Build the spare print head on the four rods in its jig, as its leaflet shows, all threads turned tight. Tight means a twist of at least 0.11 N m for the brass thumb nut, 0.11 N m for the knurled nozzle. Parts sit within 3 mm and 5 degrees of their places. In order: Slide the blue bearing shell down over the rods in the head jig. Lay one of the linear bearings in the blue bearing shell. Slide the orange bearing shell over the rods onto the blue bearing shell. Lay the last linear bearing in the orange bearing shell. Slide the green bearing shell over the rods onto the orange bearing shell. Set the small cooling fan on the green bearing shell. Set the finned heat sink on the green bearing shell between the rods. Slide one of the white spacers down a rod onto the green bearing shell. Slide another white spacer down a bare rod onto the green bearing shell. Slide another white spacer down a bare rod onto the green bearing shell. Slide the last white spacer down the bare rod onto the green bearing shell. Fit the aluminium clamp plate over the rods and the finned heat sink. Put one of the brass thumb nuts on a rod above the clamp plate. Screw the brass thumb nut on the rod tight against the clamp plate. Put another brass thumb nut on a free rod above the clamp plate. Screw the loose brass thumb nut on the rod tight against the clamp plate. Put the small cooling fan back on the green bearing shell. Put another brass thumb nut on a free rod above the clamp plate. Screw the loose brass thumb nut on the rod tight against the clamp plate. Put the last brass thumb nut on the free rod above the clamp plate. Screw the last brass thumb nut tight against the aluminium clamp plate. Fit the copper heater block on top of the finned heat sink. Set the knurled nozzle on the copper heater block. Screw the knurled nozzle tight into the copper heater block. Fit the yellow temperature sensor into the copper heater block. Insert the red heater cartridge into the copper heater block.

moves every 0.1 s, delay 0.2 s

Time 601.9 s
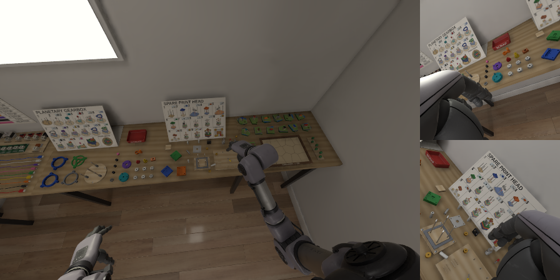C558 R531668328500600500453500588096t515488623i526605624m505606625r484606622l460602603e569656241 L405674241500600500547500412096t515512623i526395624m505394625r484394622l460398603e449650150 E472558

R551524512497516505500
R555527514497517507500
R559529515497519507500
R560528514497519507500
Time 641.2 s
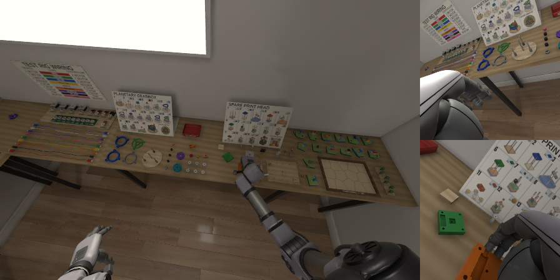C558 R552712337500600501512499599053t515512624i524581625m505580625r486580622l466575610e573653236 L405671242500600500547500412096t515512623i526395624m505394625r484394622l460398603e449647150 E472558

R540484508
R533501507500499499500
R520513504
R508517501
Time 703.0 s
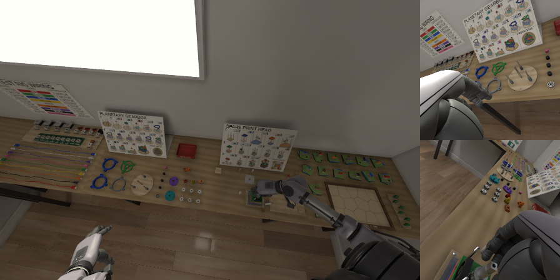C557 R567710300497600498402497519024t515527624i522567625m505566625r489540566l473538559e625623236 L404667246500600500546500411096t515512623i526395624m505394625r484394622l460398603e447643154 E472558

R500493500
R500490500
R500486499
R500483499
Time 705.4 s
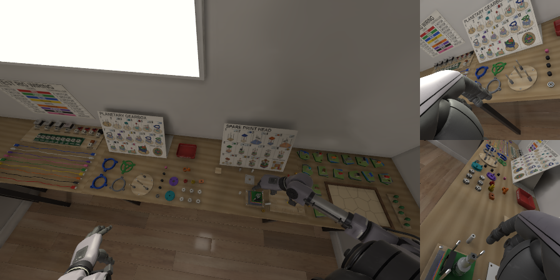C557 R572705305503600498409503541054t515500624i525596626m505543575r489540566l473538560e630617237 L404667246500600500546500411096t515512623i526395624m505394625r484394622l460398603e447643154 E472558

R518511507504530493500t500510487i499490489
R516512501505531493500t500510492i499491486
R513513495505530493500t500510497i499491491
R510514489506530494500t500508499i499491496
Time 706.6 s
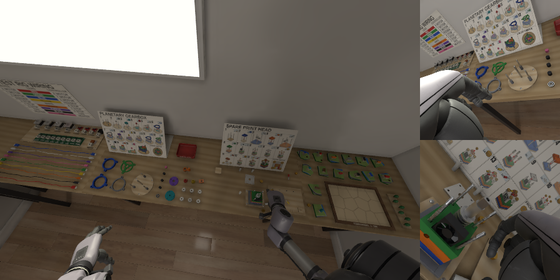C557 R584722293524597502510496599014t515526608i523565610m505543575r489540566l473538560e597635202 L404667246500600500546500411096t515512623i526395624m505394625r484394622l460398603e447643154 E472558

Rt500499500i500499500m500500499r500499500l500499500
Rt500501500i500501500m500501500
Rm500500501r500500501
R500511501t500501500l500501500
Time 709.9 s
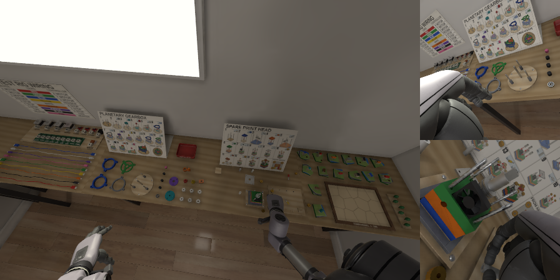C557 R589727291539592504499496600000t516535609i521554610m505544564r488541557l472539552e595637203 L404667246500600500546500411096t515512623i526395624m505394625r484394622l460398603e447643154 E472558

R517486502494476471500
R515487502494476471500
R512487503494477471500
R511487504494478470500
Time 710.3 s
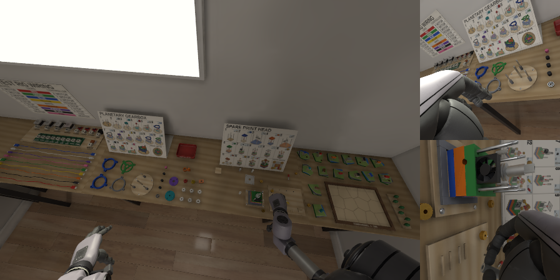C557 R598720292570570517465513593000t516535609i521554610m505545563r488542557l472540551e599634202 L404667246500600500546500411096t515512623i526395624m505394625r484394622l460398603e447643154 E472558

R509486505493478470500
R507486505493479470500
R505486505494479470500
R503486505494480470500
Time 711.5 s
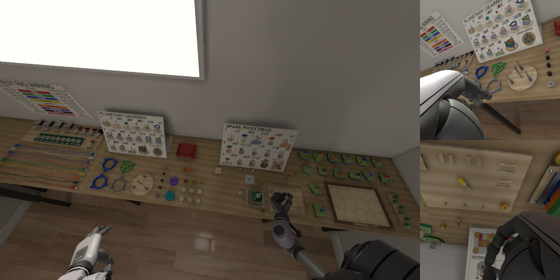C557 R600698300553477582481591537000t516535609i521554610m505545563r488542557l472540551e603632202 L404667246500600500546500411096t515512623i526395624m505394625r484394622l460398603e447643154 E472558

R489494501497487474500
R495497500499494487500
R499499500500498497500
hold
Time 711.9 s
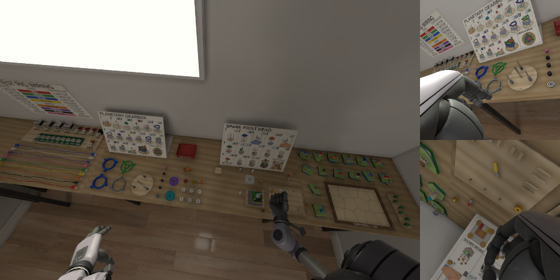C557 R594695301522466591513594532000t516535609i521554610m505545563r488542557l472540551e604632202 L404667246500600500546500411096t515512623i526395624m505394625r484394622l460398603e447643154 E472558

hold
hold
R493498500498494486500
R486497500497487472500
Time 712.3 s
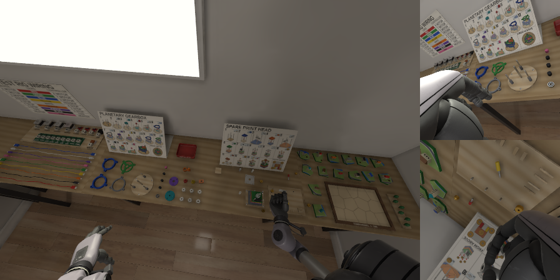C557 R594695301521466591514594532000t516535609i521554610m505545563r488542557l472540551e604632202 L404667246500600500546500411096t515512623i526395624m505394625r484394622l460398603e447643154 E472558

R482498499498484466500
R482498497499484466500
R481500496499484465500
R481503494499485465500
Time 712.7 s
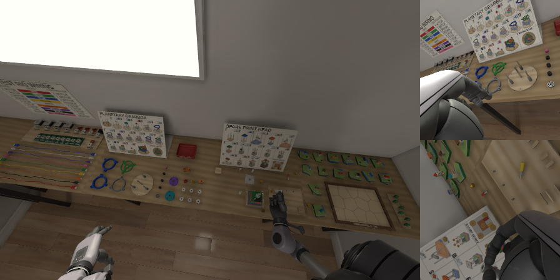C557 R587694301491466594543584534000t516535609i521554610m505545563r488542557l472540551e604632203 L404667246500600500546500411096t515512623i526395624m505394625r484394622l460398603e447643154 E472558

R480505494500485465500
R481507492501485466500
R483509492502486469500
R486511492502489473500
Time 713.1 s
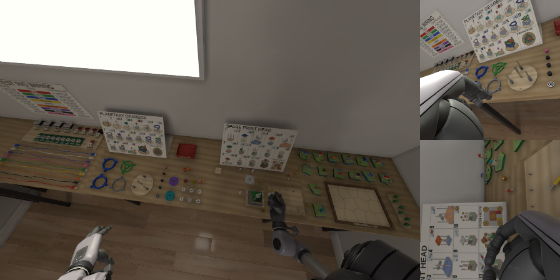C557 R577696298456482588570554547000t516535609i521554610m505545563r488542557l472540551e605632203 L404667246500600500546500411096t515512623i526395624m505394625r484394622l460398603e447643154 E472558

R489512495501492481500
R493512497501495489500
R497508498500497494500
R499503499500499498500
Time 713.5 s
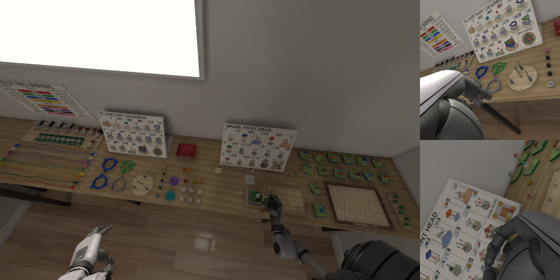C557 R571701295440498580577527558000t516535609i521554610m505545563r488542557l472540551e604633205 L404667246500600500546500411096t515512623i526395624m505394625r484394622l460398603e447643154 E472558

hold
hold
hold
R502502501
R503504501501500501500
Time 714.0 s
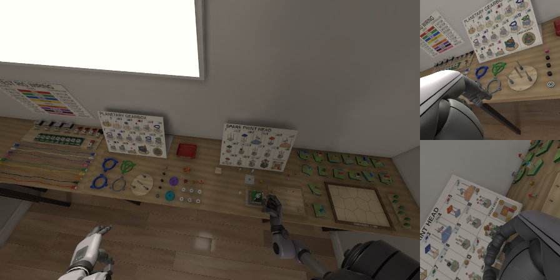C557 R571703295439500579577524560000t516535609i521554610m505545563r488542557l472540551e603634206 L404667246500600500546500411096t515512623i526395624m505394625r484394622l460398603e447643154 E472558

R502505501502500501500
R500506500501500500500
R500506500
R500505500
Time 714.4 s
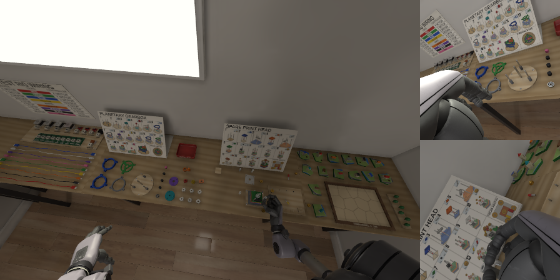C557 R572704295439498579576524560000t516535609i521554610m505545563r488542557l472540551e602635207 L404667246500600500546500411096t515512623i526395624m505394625r484394622l460398603e447643154 E472558

R500506500
R500506499
R500506499
R500506500
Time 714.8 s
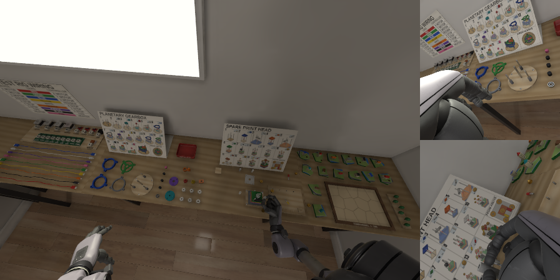C557 R571707295439498579577523560000t516535609i521554610m505545563r488542557l472540551e601636209 L404667246500600500546500411096t515512623i526395624m505394625r484394622l460398603e447643154 E472558

R500504500
hold
hold
hold
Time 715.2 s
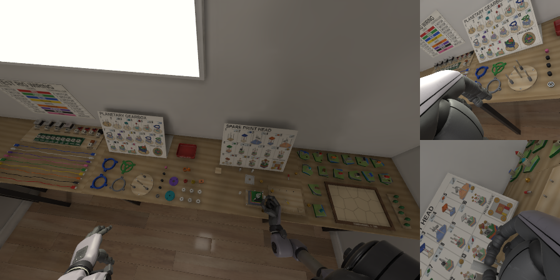C557 R571709295439498579577523560000t516535609i521554610m505545563r488542557l472540551e600637210 L404667246500600500546500411096t515512623i526395624m505394625r484394622l460398603e447643154 E472558

R500505500
R500509500
R500513500
R500515500
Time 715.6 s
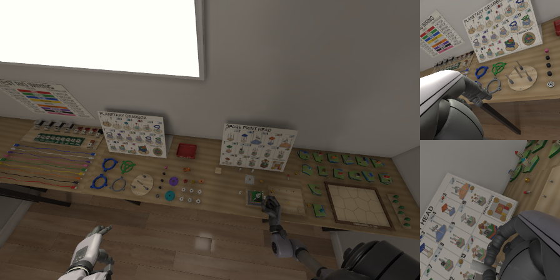C557 R572709295439499579577523560000t516535609i521554610m505545563r488542557l472540551e599638211 L404667246500600500546500411096t515512623i526395624m505394625r484394622l460398603e447643154 E472558

R499512500
R500509501r500501500
R500506501t500504498i500497499
R500503501t500505498
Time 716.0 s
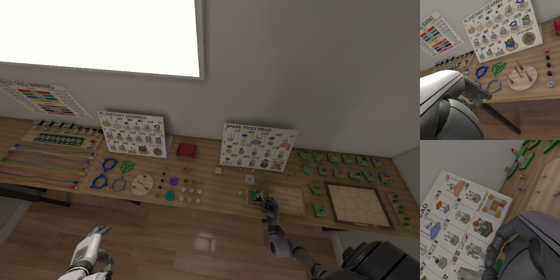C557 R571715295439498579577523560000t516537608i521551608m505545563r488542557l472540551e596641214 L404667246500600500546500411096t515512623i526395624m505394625r484394622l460398603e447643154 E472558

R500502501
Rr500500499
Rm500500499
hold
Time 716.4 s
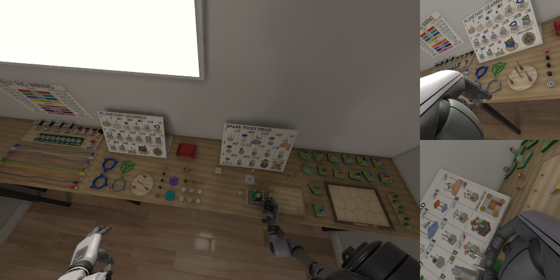C557 R572716295439499579577523560000t516537608i521550608m505545563r488543556l472540551e595641216 L404667246500600500546500411096t515512623i526395624m505394625r484394622l460398603e447643154 E472558

Rt501504498
Rt500502499i500499499
R500499501t500499500i500501500m500500501
R500498501
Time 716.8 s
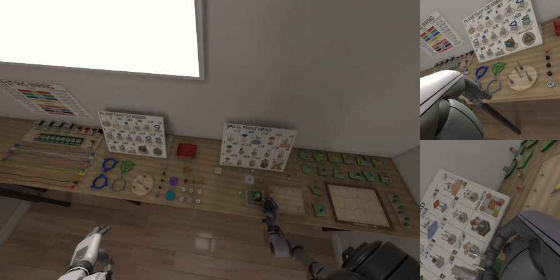C557 R572717295439499579577523560000t516537608i521550608m505545562r488543556l472540551e595641216 L404667246500600500546500411096t515512623i526395624m505394625r484394622l460398603e447643154 E472558

R500497501t500499500i500501500
R500493501t500498500i500502500
R500489500t500497500i500503500
R500484500t500494501i500507501m500500501r500499502l500499501
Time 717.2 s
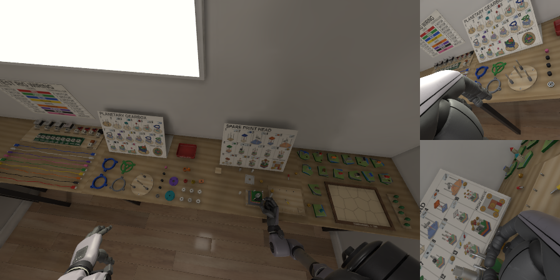C557 R571716295439499579577523560000t516536608i521551608m505545563r488543556l472540551e595641216 L404667246500600500546500411096t515512623i526395624m505394625r484394622l460398603e447643154 E472558

R500481500t500492501i501511501m500499505r500499505l500499504
R500479500t500495500m500498507r500499505l500499504
R500480499t500499500m500499507r500499505l500499505
R500485500m500500505r500499505l500499504
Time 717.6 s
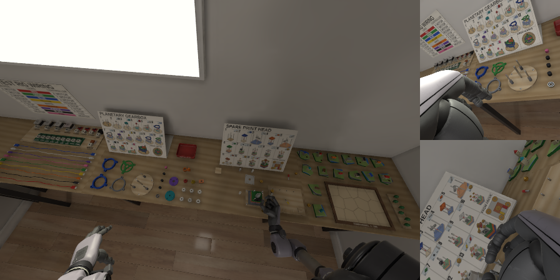C557 R571709295439499579577524560007t515530609i522559609m505544565r488542558l473539553e599638211 L404667246500600500546500411096t515512623i526395624m505394625r484394622l460398603e447643154 E472558

Rt500501500m500501503r500499504l500499504
Rr500499503
Rm500500501
R500500499m500500501
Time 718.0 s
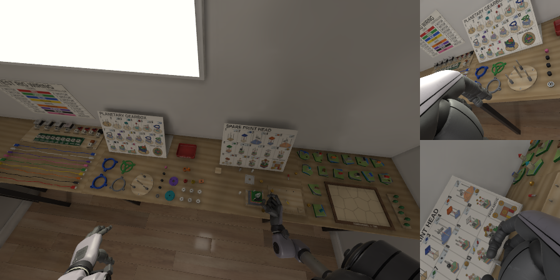C557 R571703295439499579577524560010t516528609i522564609m505543573r489541564l473538558e603634207 L404667246500600500546500411096t515512623i526395624m505394625r484394622l460398603e447643154 E472558

Rt500499502i500503504m500500503
Rt499491510i501513513m500502516
Rt499477515i502528516m500515536
Rt500469512i503531510m500547545
Rt501471504i502523502m500558531
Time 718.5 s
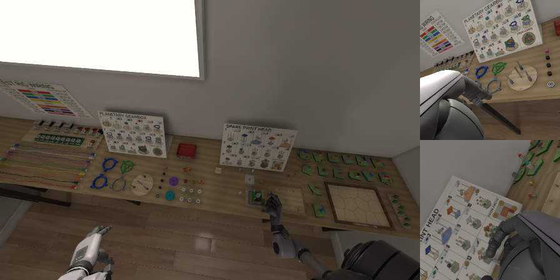C557 R571703295439499579577523560015t515526613i523569616m505543580r489540566l473538560e603634207 L404667246500600500546500411096t515512623i526395624m505394625r484394622l460398603e447643154 E472558

Rm500539511
Rt500492498i501506498m500520500
Rm500508500
hold
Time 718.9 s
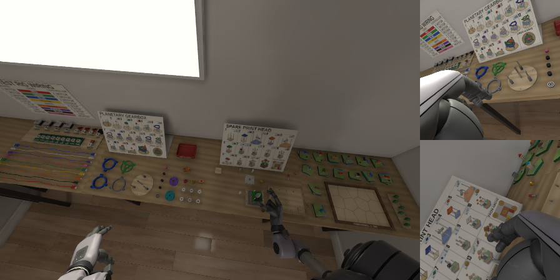C557 R571703295439499579577523560095t515491624i526603625m505599625r489540566l473538560e603634207 L404667246500600500546500411096t515512623i526395624m505394625r484394622l460398603e447643154 E472558

hold
hold
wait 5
R503486508502504508500t500509502i500498500m500496500
R507472516503508518500t500512502i499495500m500493500
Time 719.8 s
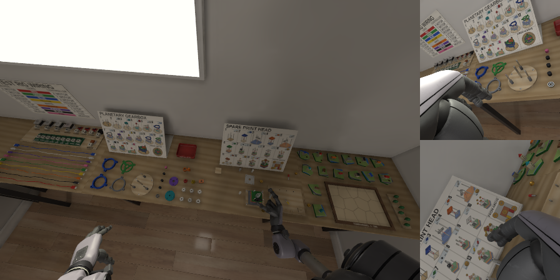C557 R571703295439499579577523560096t515488623i526603625m505607625r489540566l473538560e603635207 L404667246500600500546500411096t515512623i526395624m505394625r484394622l460398603e447643154 E472558

R512467523505512527500t500514501i499493500m500490500
R515471525507514533500t500511500i500495499m500490500
R515476525509515535500t500509500i500497498m500490500
R517480523510515535500t500509500i500496499m500490500
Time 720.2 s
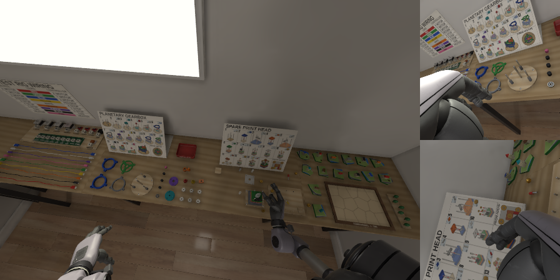C557 R576692302453478585574543552078t515502625i525594627m505597625r489540566l473538560e604633206 L404667246500600500546500411096t515512623i526395624m505394625r484394622l460398603e447643154 E472558

R518484521511514535500t500510500i499493500m500489500
R518486519512514535500t500510500i499491500m500489500
R518490517513514535500t500509500i499490500m500489500
R518493514513513534500t500509500i499490500m500489500
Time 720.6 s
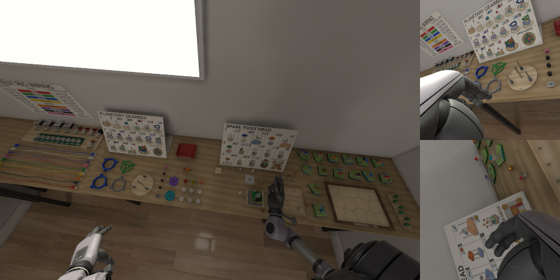C557 R585683312491449586554570547056t515514625i524587626m505584625r489540566l473538560e601637210 L404667246500600500546500411096t515512623i526395624m505394625r484394622l460398603e447643154 E472558

R517496513514513534500t500509500i499490500m500489500
R516498512515513534500t500503500i499490500m500495500
R514501510516513533500t500503500m500495500
R514504508517514533500t500501499i500498499m500499499
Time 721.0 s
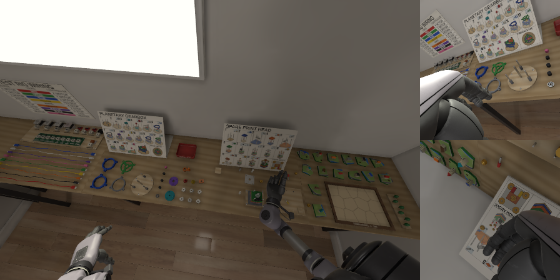C557 R594679318536440571525580555032t515525625i523574626m505570625r489540566l473538560e597640215 L404667246500600500546500411096t515512623i526395624m505394625r484394622l460398603e447643154 E472558

R512506508517513532500t500510497i500495498m500494498r500500499l500500499
R510507508519514532500t500501500i500497500m500499500r500500501l500500499
R508509507519514531500t500506499i500496500m500497500r500500499
R505511506519514531500t501515495i499492498m500493497r500500497l500500498
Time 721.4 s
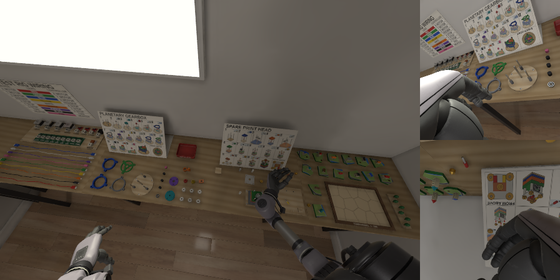C557 R602682321575452545501569572021t515530623i522567624m505565624r489540565l473538559e592644221 L404667246500600500546500411096t515512623i526395624m505394625r484394622l460398603e447643154 E472558

R504512505520515530500t500497501i500501501m500501501r500500501l500500501
R502512505519514527500i500504501r500500502
R500508504512509517500m500505502r500500502
hold
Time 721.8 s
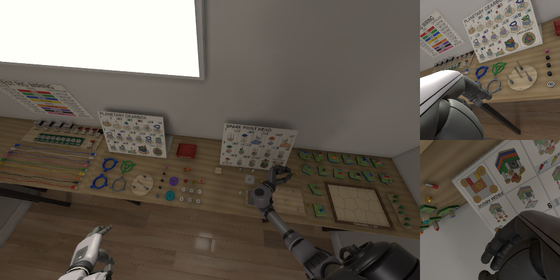C557 R605687322597482516493543590014t515534623i522564625m505563624r489540565l473537559e586646227 L404667246500600500546500411096t515512623i526395624m505394625r484394622l460398603e447643154 E472558

R500501499501500501500
hold
hold
R499506503508507512500
